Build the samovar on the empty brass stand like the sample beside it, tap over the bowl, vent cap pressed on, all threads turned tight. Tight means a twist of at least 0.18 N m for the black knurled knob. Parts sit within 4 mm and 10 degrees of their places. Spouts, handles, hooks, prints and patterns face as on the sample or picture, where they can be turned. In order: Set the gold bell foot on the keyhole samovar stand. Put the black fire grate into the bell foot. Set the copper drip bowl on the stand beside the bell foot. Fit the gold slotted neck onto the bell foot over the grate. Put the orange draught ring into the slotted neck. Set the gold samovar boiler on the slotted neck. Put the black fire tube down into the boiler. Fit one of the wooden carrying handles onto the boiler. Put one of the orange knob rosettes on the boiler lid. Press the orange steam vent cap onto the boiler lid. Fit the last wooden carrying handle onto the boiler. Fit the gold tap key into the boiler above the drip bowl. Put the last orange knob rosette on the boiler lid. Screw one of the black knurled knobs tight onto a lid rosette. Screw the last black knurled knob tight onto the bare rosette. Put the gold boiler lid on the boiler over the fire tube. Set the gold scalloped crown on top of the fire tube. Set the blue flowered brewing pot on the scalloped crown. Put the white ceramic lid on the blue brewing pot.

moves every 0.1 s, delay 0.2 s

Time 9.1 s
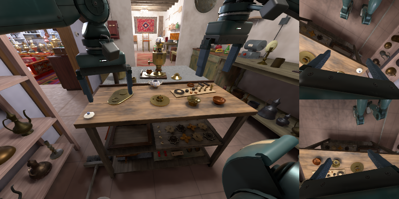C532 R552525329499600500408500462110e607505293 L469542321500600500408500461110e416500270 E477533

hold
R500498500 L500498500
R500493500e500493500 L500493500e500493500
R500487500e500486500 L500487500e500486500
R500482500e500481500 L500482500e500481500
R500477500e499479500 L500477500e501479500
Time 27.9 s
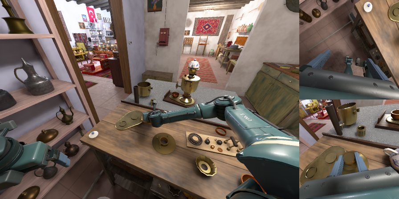C532 R499615388481550584598502521035e576559327 L420586285492598519592500538110e368539225 E477533

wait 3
R496499501
R492499503
R484499505501500500500e485499505
R477499507e476500507
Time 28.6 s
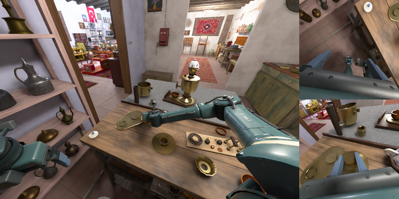C532 R496615389481550584598501521035e575559327 L420586285492598519592500538110e368539225 E477533

R471500510
R466501512
R464501512501500501500
R465502511
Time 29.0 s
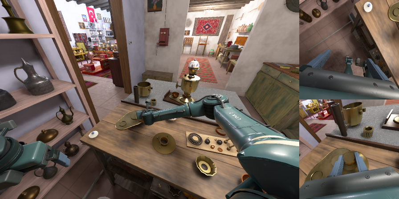C532 R485615394481550585598501521035e562560330 L420586285492598519592500538110e368539225 E477533

R470504509
R477505507
R487507504
R495508501
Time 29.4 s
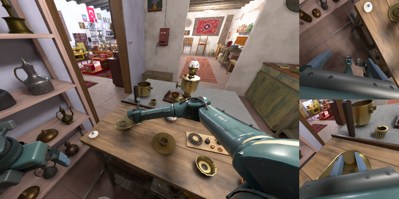C532 R472617398481549585598502521035e548563330 L420586285492598519592500538110e368539225 E477533

R499507500
R500506499
R501505500
R500504500
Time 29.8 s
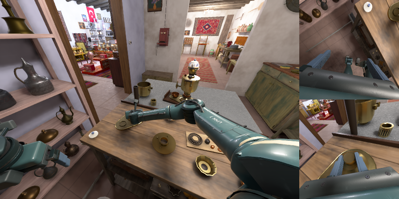C532 R470621399481549585598502521035e546565329 L420586285492598519592500538110e368539225 E477533

R500502500
hold
hold
R500501500500500500511
hold
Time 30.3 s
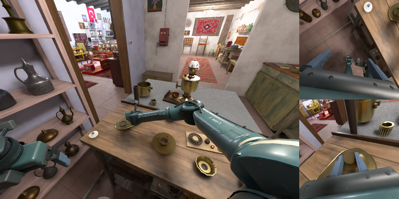C532 R470622399481549585598501521035e545565329 L420586285492598519592500538110e368539225 E477533

R500501500
hold
R500498500
R500494500
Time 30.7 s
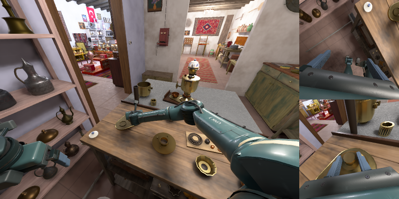C532 R470622399481549585598502521046e545566329 L420586285492598519592500538110e368539225 E477533

R501486499
R502480498
R505477491
R512479478
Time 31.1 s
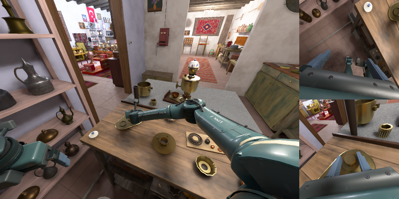C532 R471616399481549585598502521046e547563330 L420586285492598519592500538110e368539225 E477533

R519484468e529489502
R523492462e529492500
R522498463
R520500466
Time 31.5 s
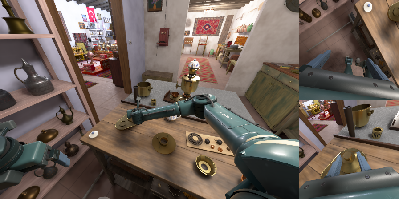C532 R478610385481549585598501522046e558558331 L420586285492598519592500538110e368539225 E477533

R515499474
R509499484
R505499492
R502500497
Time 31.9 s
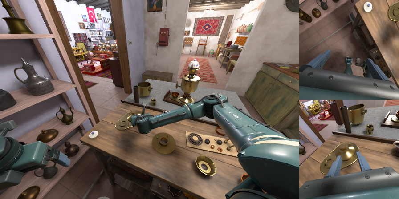C532 R485609374481549585598501521046e566559330 L420586285492598519592500538110e368539225 E477533

hold
hold
B500501498
B500503493
B501505486
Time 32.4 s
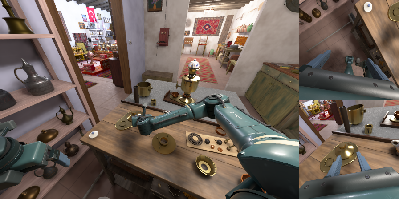C532 R485609373481549585598501521046e566559329 L420586285492598519592500538110e368539225 E477533

B502509478
B502512470
B502515462
B503517456
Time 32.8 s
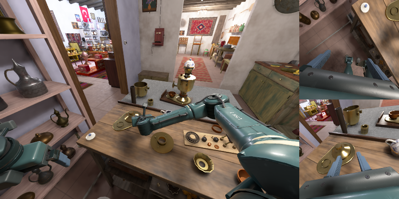C532 R485609373481549585598501521046e566559329 L420586285492598519592500538110e368539225 E477533

B503520449
B504522444
B504524438
B505526433
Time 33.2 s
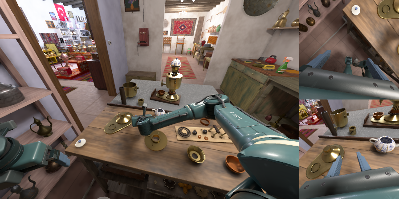C532 R485609373481549585598501521046e566559329 L420586285492598519592500538110e368539225 E477533

B505528429
B506529426
B506530423
B506531420
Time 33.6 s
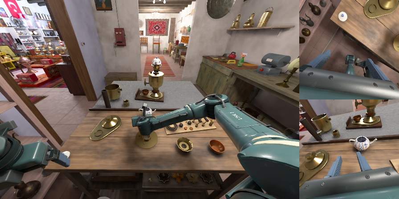C532 R485609373481549585598501521046e566559330 L420586285492598519592500538110e368539225 E477533

B506531419
B507532419
B507532419
B506531420
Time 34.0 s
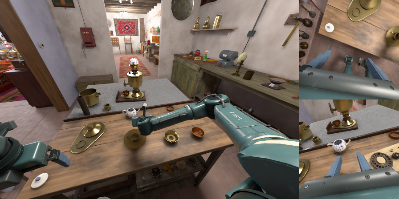C532 R485609373481549585598501521046e566559330 L420586285492598519592500538110e368539225 E477533

B506530422
B506530424
B506529426
B505527430
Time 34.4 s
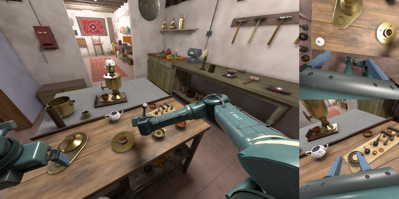C532 R485609373481549585598501521046e566559329 L420586285492598519592500538110e368539225 E477533

B505526434
B504524439
B504522444
B503519450
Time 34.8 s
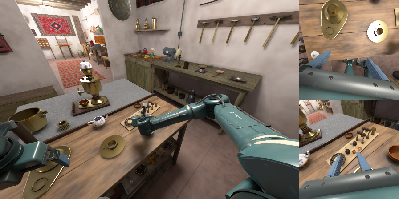C532 R485609373481549585598501521046e566558329 L420586285492598519592500538110e368539225 E477533

B503516457
B502514465
B502512471
B501509478
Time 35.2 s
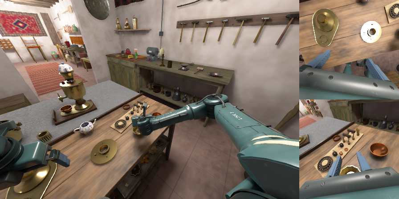C532 R485609373481549585598501521046e566559329 L420586285492598519592500538110e368539225 E477533

B501505486
B500502494
hold
hold
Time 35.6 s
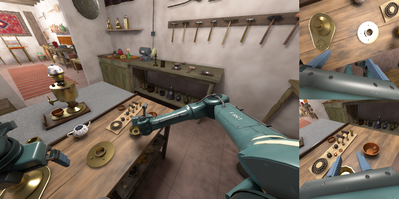C532 R485609373481549585598501521046e566559329 L420586285492598519592500538110e368539225 E477533

hold
hold
R502501502499501500540 L501502505501500500488
R504502504498503500540 L503505512502500501500
R509504509496507499540 L506510524503501502500
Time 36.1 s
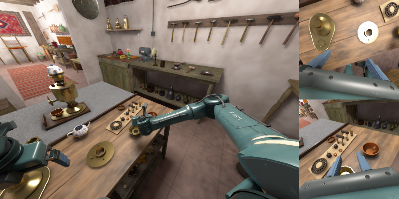C532 R485609373481549585598501521046e566558329 L420586285492598520592500538110e368539226 E477533

R513506513494510499540 L508514534505501502500
R516507516493512499534 L510517543507501502500
R518509518492514500500 L512519548508502503500
R518509519492515500500 L513520550508502503500
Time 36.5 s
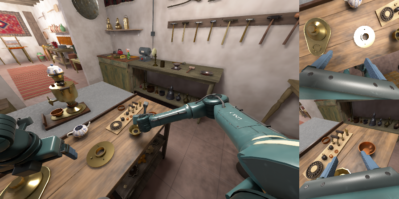C532 R490611378491555583600501509079e565558330 L423591297490596525593500537098e371542238 E477533

R519510519491515500500 L513520551509501503500
R519509518491515501500 L512520550509501503500
R518509517492515502500 L512520550508502503500e520509531
R515507515493513502500 L512520551509502503500
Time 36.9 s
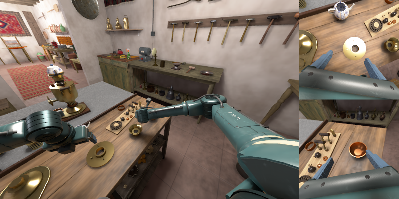C532 R498615386509566575599501487100e563559330 L428600319486592537594500535098e379547253 E477533

R513506513494510502500 L512519551509502503500
R509504509496507501500 L513520550509502502500
R505503505497504501500 L513519550509502502500
R502501502499502500500 L512519550508501503500
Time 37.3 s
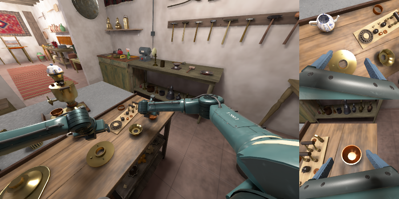C532 R505618392520574565595502469100e561560330 L434609342483586548595501533098e390552266 E477533

L512519549508501503500
L512517545508502502500
L510515539507502502500
L506510528506501501500
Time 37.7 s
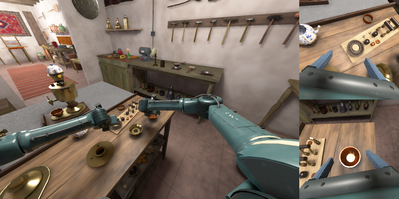C532 R505618393521575563594502466100e560560330 L439618363481579558595501531098e404559276 E477533

L503506516504500501500
L501502507
hold
hold
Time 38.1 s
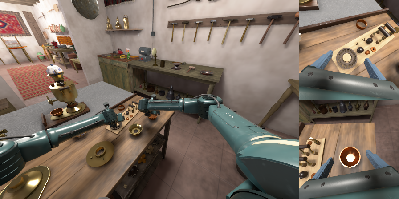C532 R505618393521575563594502466100e560560330 L442622374480575563596501530098e411562279 E477533

L500500500
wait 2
L498505502
L497510503
L497518503
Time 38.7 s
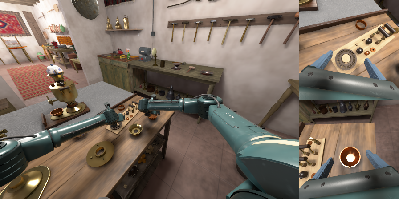C532 R505618393521575563594502466100e560560330 L441622374480574564595501530098e412562279 E477533

L497523503500501499500
L498521501
L499514500
L500507500
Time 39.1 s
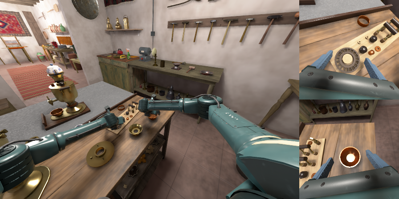C532 R505618393521575563594502466100e560560330 L440631375481575564596500529098e414566279 E477533

hold
hold
L500499500500500500460
L500499500500500500460
L500500500500500500460
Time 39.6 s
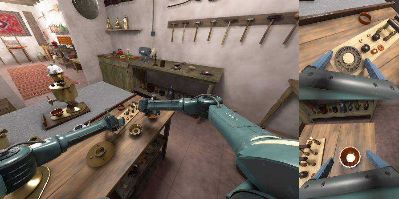C532 R505618393521575563594502466100e560560330 L440633375481575564596500529097e415567279 E477533

L500500500500500500460
L500500500500500500490
L500500500500500500490
L500500500500500500490
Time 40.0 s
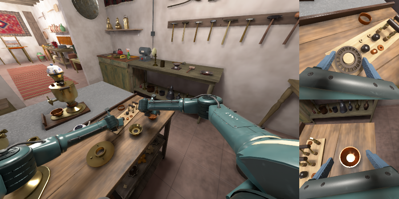C532 R505618393521575563594502466100e560560330 L440633375481575564596500529081e415567279 E477533

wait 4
E508501
E531503
E563507
E595510
E617512
E624513
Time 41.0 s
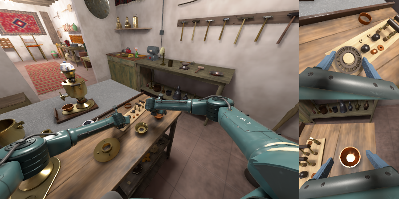C533 R532618390531575559587502451100e576559319 L465632383491575566599500513081e424567292 E487534

E613512
E587509
E552506
hold
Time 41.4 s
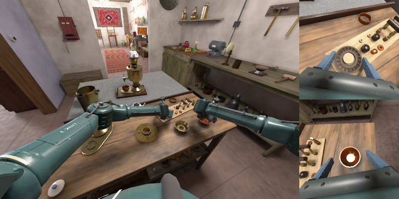C537 R607617354556575536552502415100e610558271 L545631381525575562593500463081e465566322 E516537

hold
hold
hold
hold
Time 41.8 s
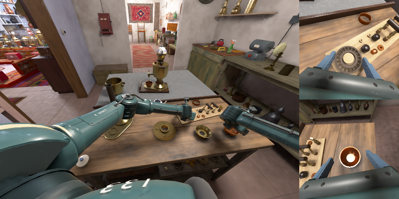C537 R622617340560575528541502409100e615558256 L564631374533575558587500451081e477566326 E524538

hold
R503498497 L500495500
R506495493 L499488500
R511491487e511491487 L497480500500498500500
R516487481 L492475500500497500500
R521484475 L480470500500495500500
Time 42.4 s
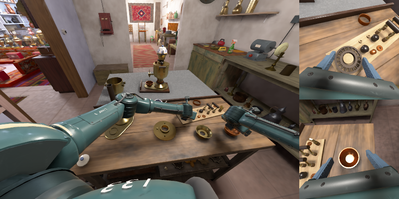C537 R624615337560575528541502409100e617556253 L563627374532575558587500451081e475563327 E524538

R523482472 L468469500500492500500
R522482473 L459472500500491500500e464483512
R518486478 L453477499500491500500e462484510
R512490485 L449483499500490500500
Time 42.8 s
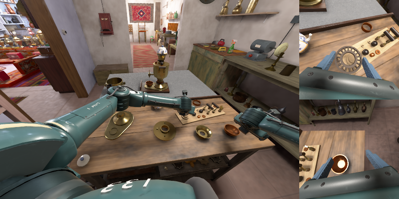C537 R633608326560575529541502409100e625552240 L553615374527574561592500460081e463557332 E524538

R507494491 L447487499500490501500
R504498496 L446490498500491501500
R501500499 L446492498500491500500
L446494499500490500500
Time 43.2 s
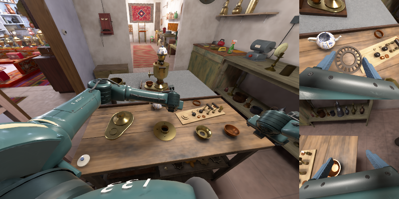C537 R638605320560575529541502409100e627550235 L531608373518574564596500473081e445553334 E524538

L445496499500490500500
L445498498500490501500
L445500498500490501500
L446501498500490500500
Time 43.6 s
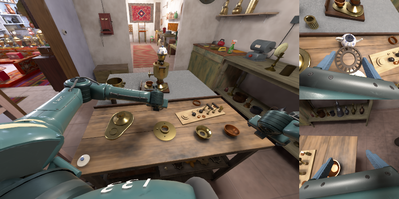C537 R638605320560575528541502409100e627550235 L507605372509574567599500487081e426551331 E524538

L446503497499491500500e460494482
L446505497499491500500e463494480
L447506498500491500500e466496478
L447509498500490501500
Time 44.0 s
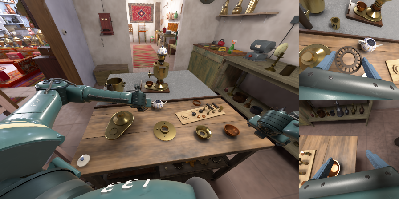C537 R638605320560575528541502409100e627550235 L483606371499575567600500501081e408549323 E524538

L448511497500490501500
L456513498500492500500
L464515498500494500500
L476513499500495501500
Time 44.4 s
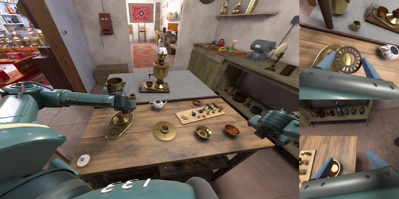C537 R638605320560575528541502409100e627550235 L460610370489575566599500516081e395548313 E524538

L487510499500497501500
L495505500500498500500
hold
hold
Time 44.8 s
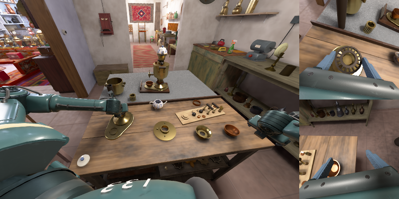C537 R638605320560575528541502409100e627550235 L450615370485575565598501522081e393548310 E524538

hold
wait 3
L501503499
L502506499501501499500
L501508500
